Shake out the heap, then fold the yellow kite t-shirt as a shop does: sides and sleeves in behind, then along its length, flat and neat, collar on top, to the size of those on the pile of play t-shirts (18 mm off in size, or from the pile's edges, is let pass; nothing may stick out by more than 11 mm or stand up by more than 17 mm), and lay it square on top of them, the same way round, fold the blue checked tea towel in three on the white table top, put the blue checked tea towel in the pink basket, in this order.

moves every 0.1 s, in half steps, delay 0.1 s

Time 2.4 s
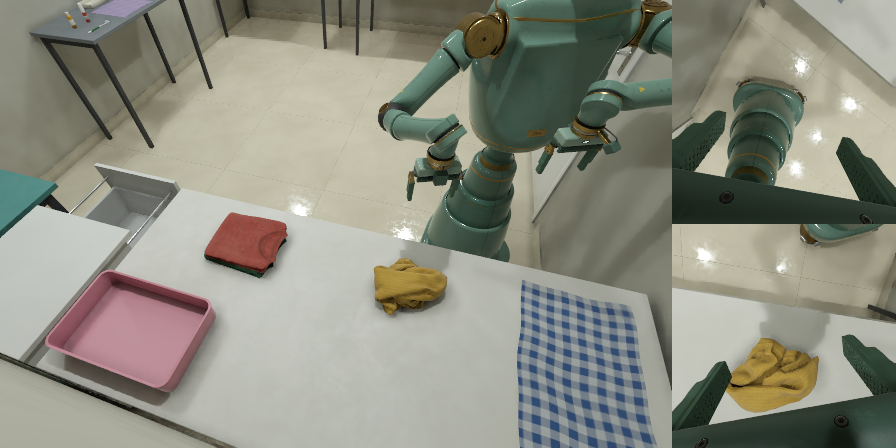C551 R562683420499600500600501508110e540659482 L654672434500600500400500493110e726607438

hold
B501499499
B504495495
R500500500 B508490490
L496500498 B511484485
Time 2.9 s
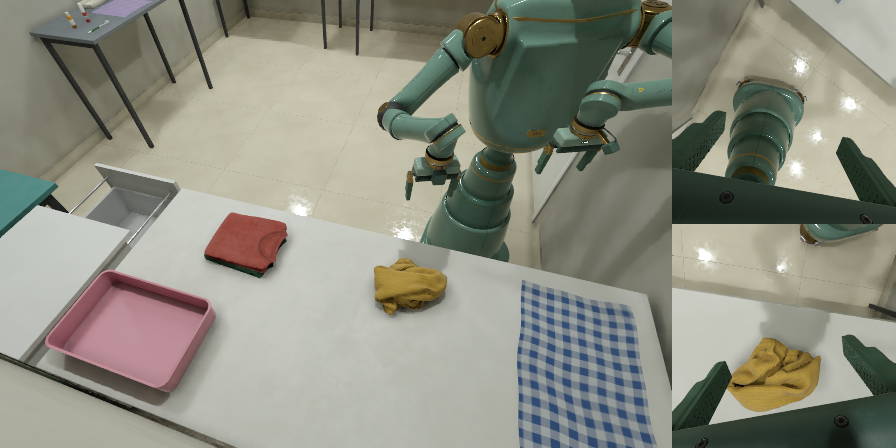C551 R559683420499600500600501506110e538659482 L651672432499600500400499494110e723607435

B514480481
B518475477
B521471473
B523468470
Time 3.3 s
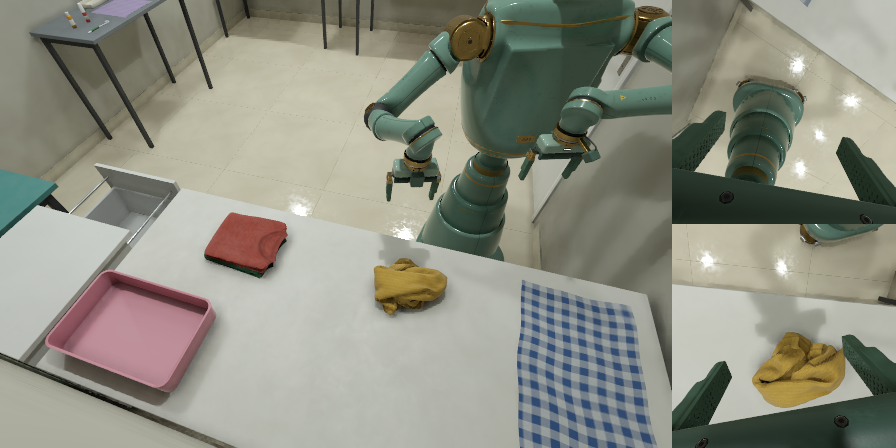C551 R542683418499600500600501499110e525659482 L635672424499600500400499501110e706607422

B525466468
B527463466
B528461464
B528461463
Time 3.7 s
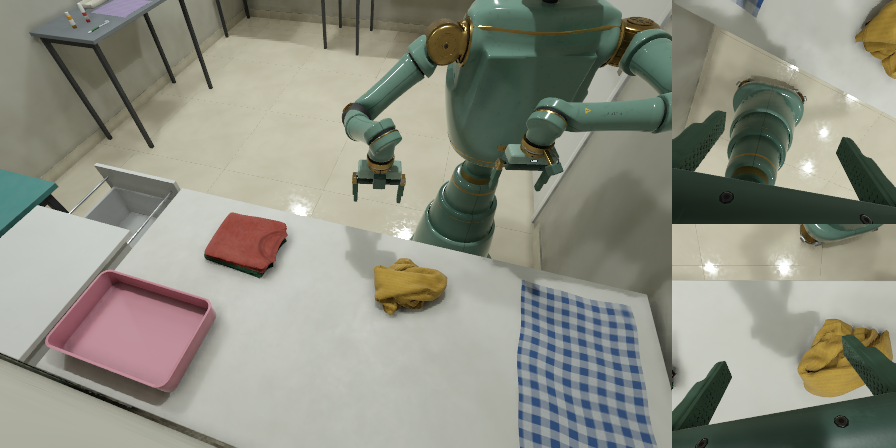C551 R517683418499600500599501489110e507659483 L610672415499600500401499511110e681607405

B528461463
B527462465
B526462466
B524465468
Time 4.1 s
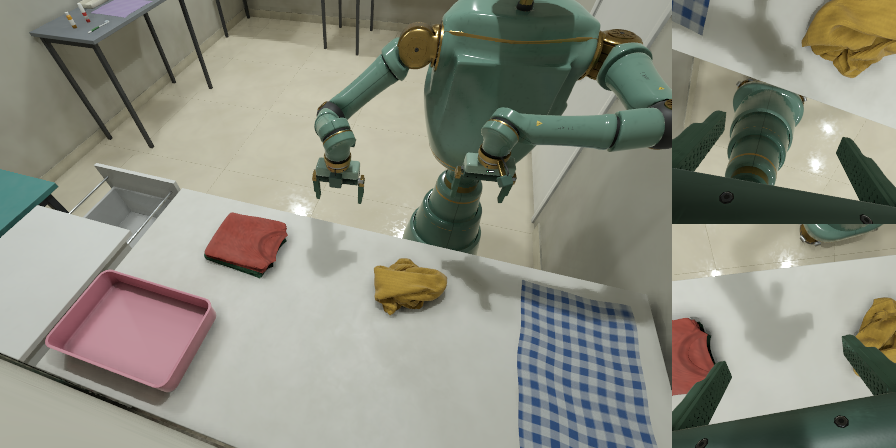C551 R490683421499600500598501478110e488659487 L582672407500600500402500522110e653607390

B523469470
B521472473
B517476478
B514480482
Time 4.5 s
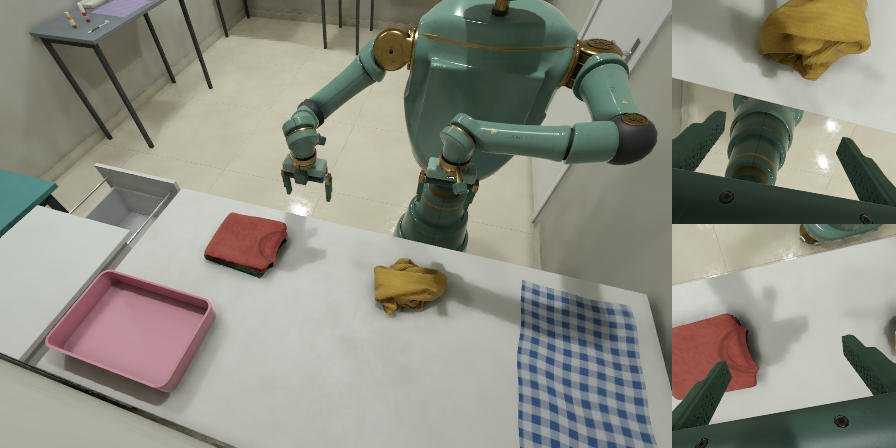C551 R471684425500600501596501470110e474659491 L562672404500600500405500530110e630607381

B511485486
B507491491
B504495495
hold
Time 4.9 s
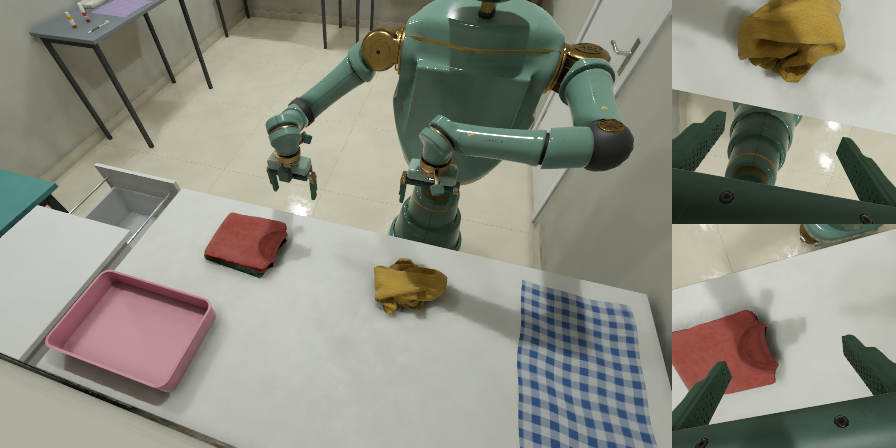C551 R464684427500600501595501467110e469659492 L554672403500600500406500533110e622607378

hold
R515500496500484500500 L512500496500512500500
R530500490500470500495 L523502491500522500500
R538500487500464500500 L530502487500526500500
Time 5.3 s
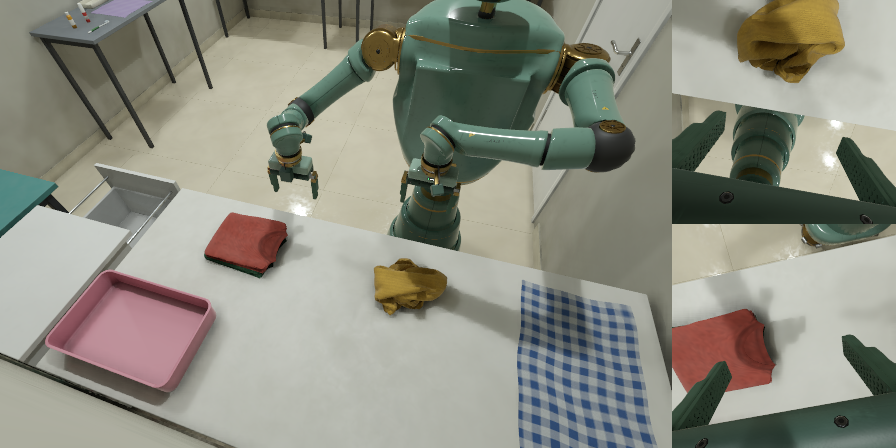C551 R467684426500600501598501478105e469659491 L556672402500600500408500540110e624607378

R538500487500462500500 L534502485500526500500
R534502489500464500500 L536504485500526500500
R534502489499464498495 L540504483500526500500
R536502488499462498500 L544504482500528500500
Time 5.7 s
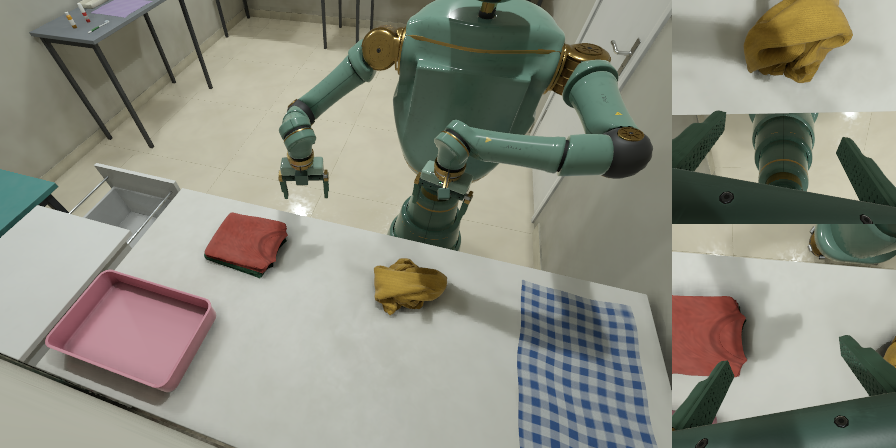C551 R474684423500600500600500506100e469659489 L564673399499600500418499558110e633610376

R536504488500464500500 L546506481499528498500
R536504488500464500500 L547506480499526498500
R536506488499464498495 L549504479502526499500e552518499
R536506488499464498500 L551504477502526499500e556522501
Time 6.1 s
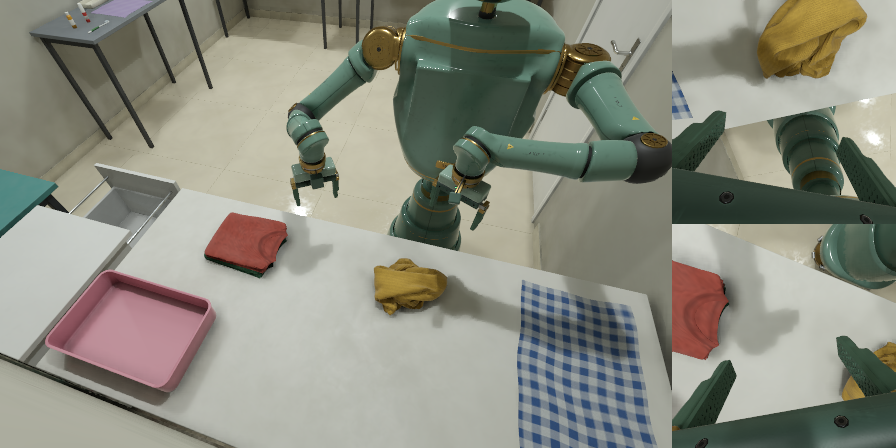C551 R483686420500600500593500536095e470660485 L575675393500600500434499575110e644613375

R536506488498464501500 L551506477500526500500
R536508488498464501500 L552506479500526500500
R536508488500462500495 L552504479499526498500
R537506490500462500500 L551506477499526498500
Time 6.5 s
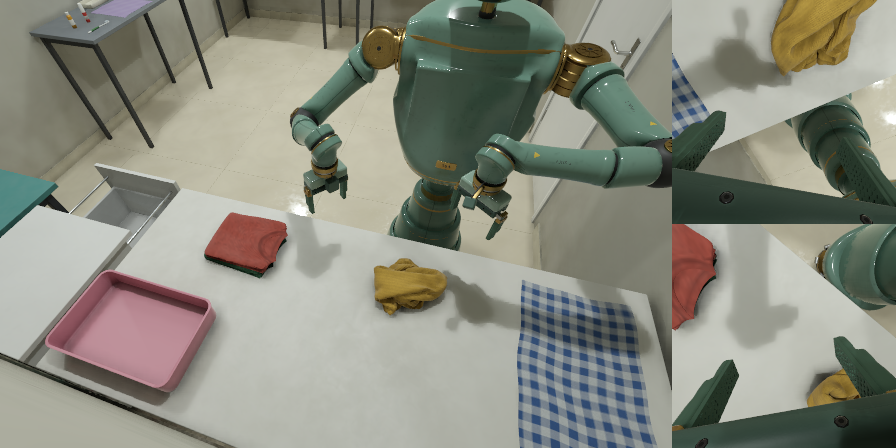C551 R490687417499600500581501558090e472661481 L585676389500600500448500585110e657616376

R537508490499464498500 L549506479500526500500
R536508488499464498500 L549504479500526500500
R536508488500464500495 L546504481502526499500
R536510488500464500500 L543504481502526499500
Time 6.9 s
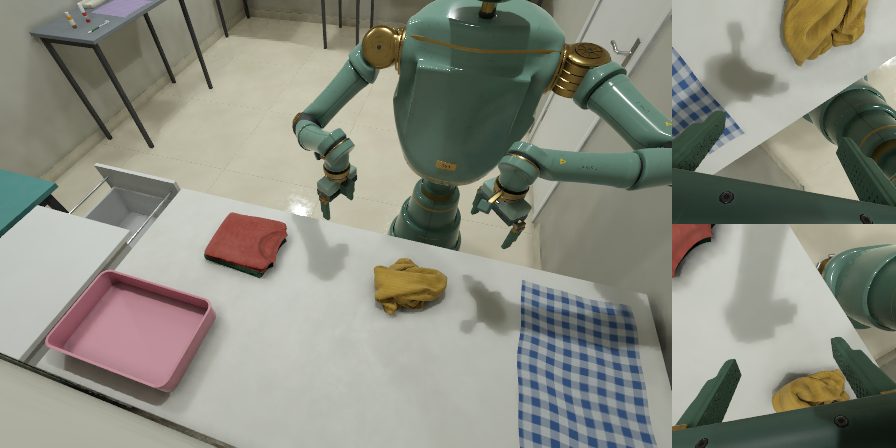C551 R498689415500600500562500578085e474663477 L595677384500600500466499594110e668618379

R536510488500464500500 L541504482499526498500
R537510490499464498500 L538504484499526498500
R537510490499464498495 L534504485500526500500
R536512491500464500500 L530502487500526500500
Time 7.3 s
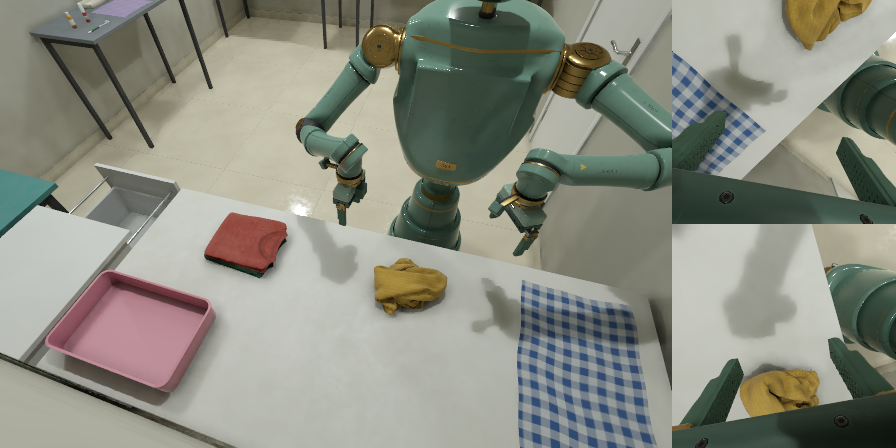C551 R506692412500600500538500592080e477664473 L603678380500600500486500599110e676620382

R536516488500464500500 L526502491500524500500
R536518488500464500500 L515502494500514500500
R537518490499464498496
R537520490497466500500
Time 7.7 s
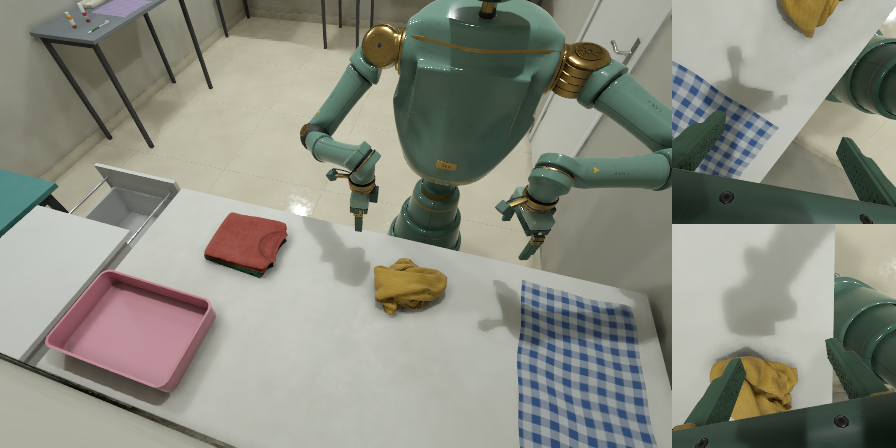C551 R514696410500600500512500599076e481666469 L607678379500600500497500600110e680620384

R537522490498464501500
R536522488500464500500
R536524488499464498495
R539526489499464498500e534522492
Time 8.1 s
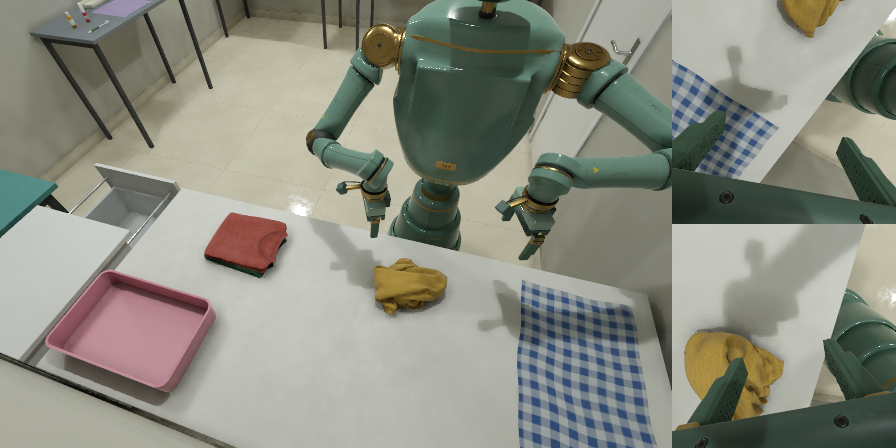C551 R522701407500600500484500599071e486669465 L607678379500600500497500600110e679620384

R537528490498464501500e538524491
R537528490498464501500e540522493
R537528490499466498496e539520496
R539530489499466498500e542520496
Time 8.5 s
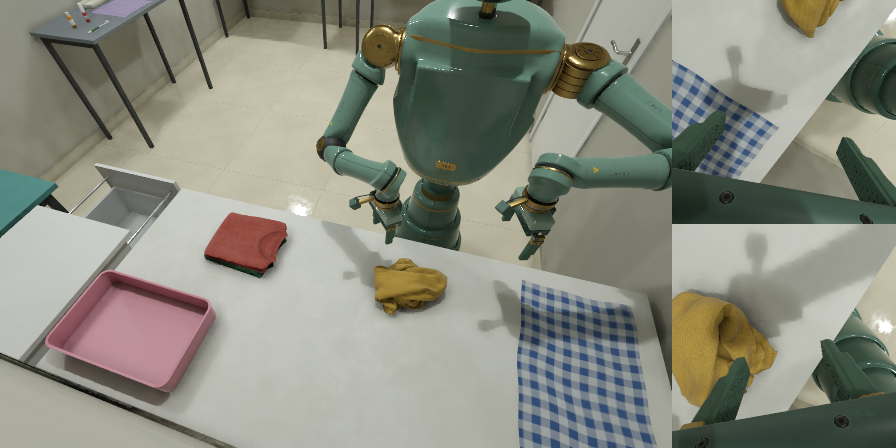C551 R530708404500600500459500591067e494674464 L607678379500600500497500600110e679620384

R539532489498464501497e542522496
R537532490498464501500e543520498
R537532490500464500500e546520501
R538532487497464500500e547518500
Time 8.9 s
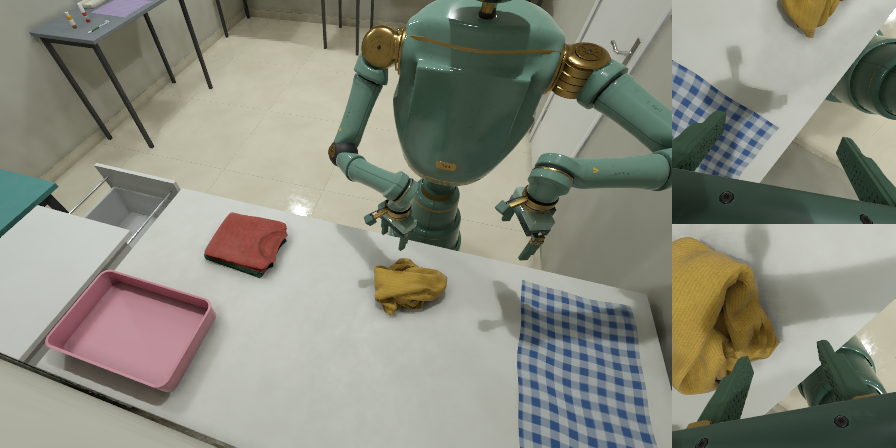C551 R539716402500600501432500574064e504678463 L607678379500600500497500600110e679620384

R537532490497466500500e544516502
R521518495500480500500e527508503
R507506500500494500503e511502502
hold
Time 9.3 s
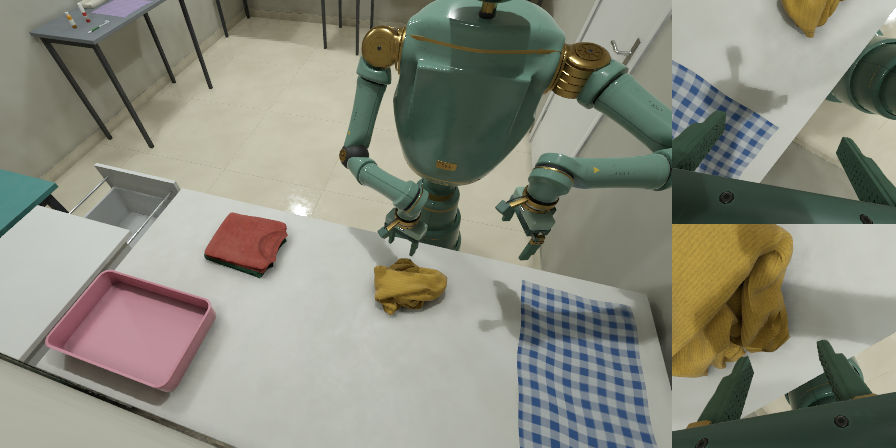C551 R543720400500600500424500565064e510680463 L607678379500600500497500600110e679620384

hold
R500498500500500500495
hold
hold
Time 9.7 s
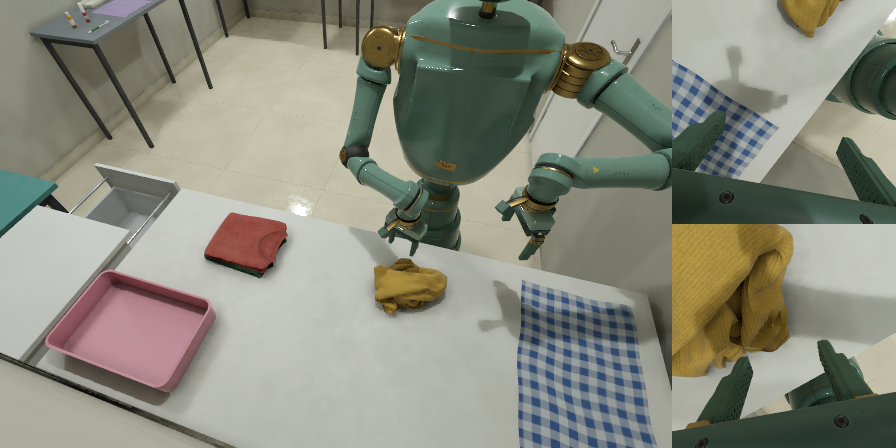C551 R543719400500600500424500564062e510680463 L607678379500600500497500600110e679620384

hold
hold
hold
R498498501 L498498501
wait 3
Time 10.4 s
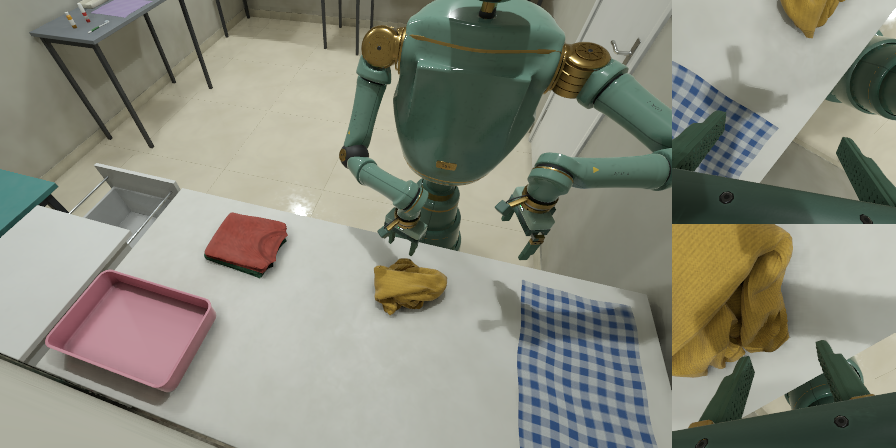C551 R543719401500600500424500565062e510680463 L607678379500600500497500600110e679620384

R501510502
R500520503500500500503e519512516
R500528503e531518522
R498532501498500501495e536518525 L501498502
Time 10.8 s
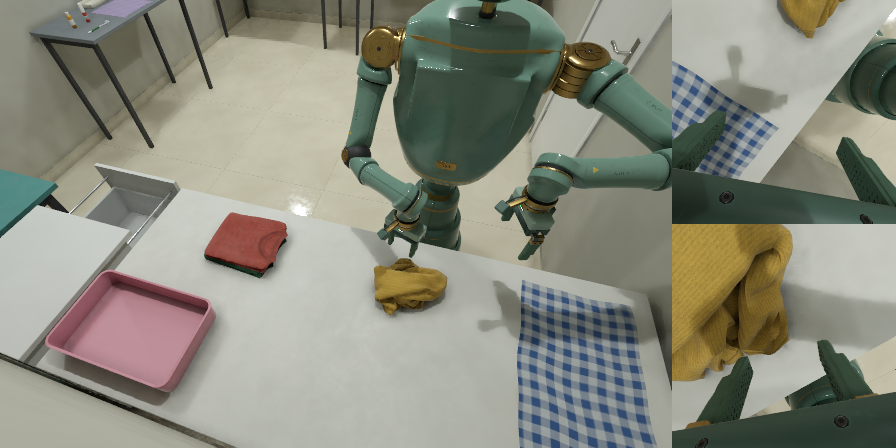C551 R543723401500600501424500565065e514682465 L607678379500600500497500600110e679620384

R498534501e542516526
R498538504e542514526
R500540503500502500500e537512523
R500538503e533510518
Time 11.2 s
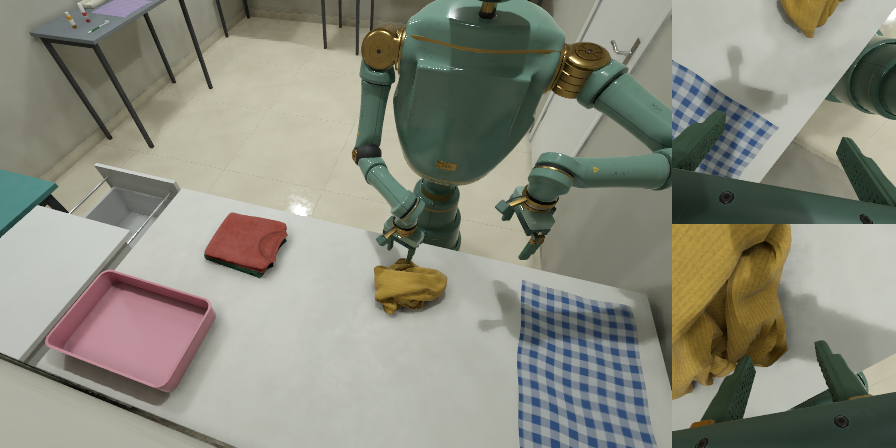C551 R543733402500600501424500565060e522685470 L607678379500600500497500600110e679620384

R500536503e529506516
R500534503498500501503e520504513
R500528503498500501503
R498524504500500500503
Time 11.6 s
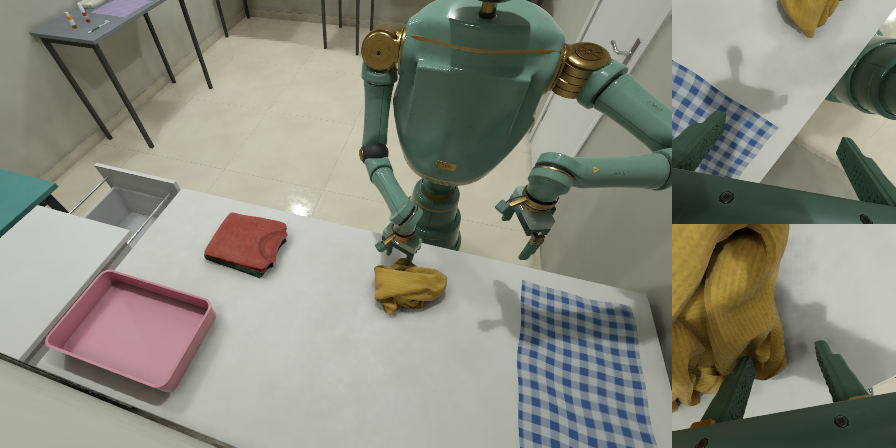C551 R542739402500600500424500565060e527686473 L607678379500600500497500600110e679620384

R498514501499500498503
R500504500498500501503
R501500502500500500503
R501500502500500500495
